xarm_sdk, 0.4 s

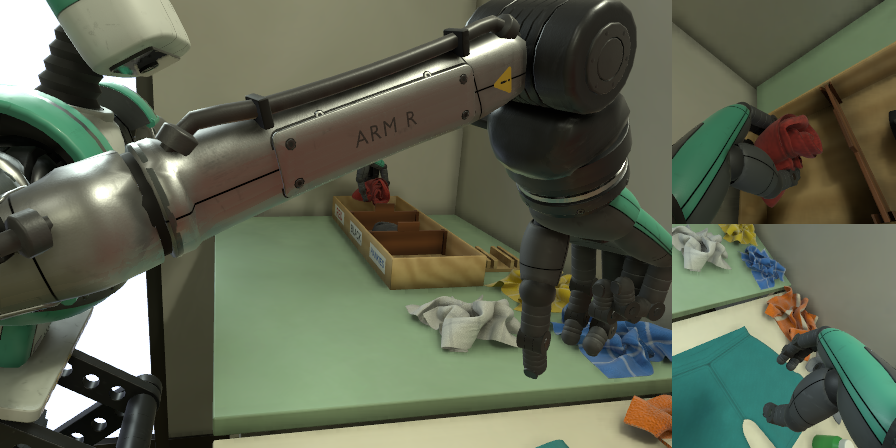R 504 -379 198, -1 1 -100, 89 45 0, 49, tips 15 15 125, 23 79 126, 6 79 126, -10 40 66, -22 39 59. L 660 634 85, 6 1 -100, -98 -17 -6, 21, tips 15 -29 125, 23 -64 125, 6 -65 125, -10 -41 65, -22 -39 59. Base. Camera 261 -688 377, 22 94 -26, 98 -21 4
right.set_servo_cartesian([503.7, -379.4, 198.3, -179.9, -0.5, 116.5])
right.set_gripper_position(437)
right.move_thumb(15.1, 14.8, 124.7)
right.move_index(23.3, 78.9, 125.5)
right.move_middle(6.2, 79.3, 125.5)
right.move_ring(-10.1, 40.4, 65.8)
right.move_little(-21.7, 39.0, 59.4)
left.set_servo_cartesian([660.2, 633.9, 85.0, -176.8, -0.2, -80.3])
left.set_gripper_position(183)
left.move_thumb(15.2, -29.0, 124.8)
left.move_index(23.4, -64.4, 125.3)
left.move_middle(6.3, -64.9, 125.2)
left.move_ring(-9.9, -40.6, 64.9)
left.move_little(-21.6, -39.4, 58.9)
base.move(0.0, 0.0, 0.0)

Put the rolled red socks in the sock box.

right.set_servo_cartesian([503.5, -379.3, 198.4, -179.9, -0.5, 116.5])
right.move_thumb(15.3, 14.5, 124.7)
right.move_middle(6.2, 78.9, 125.5)
right.move_ring(-10.2, 40.5, 65.5)
right.move_little(-21.3, 38.3, 58.7)
left.set_servo_cartesian([659.7, 633.7, 73.8, -176.8, -0.2, -80.3])
left.set_gripper_position(173)
left.move_thumb(15.3, -30.2, 124.1)
left.move_index(23.9, -63.2, 125.1)
left.move_middle(6.2, -64.9, 124.8)
left.move_ring(-9.9, -40.6, 64.2)
left.move_little(-21.4, -39.5, 59.0)
base.move(0.0, 0.1, 0.0)
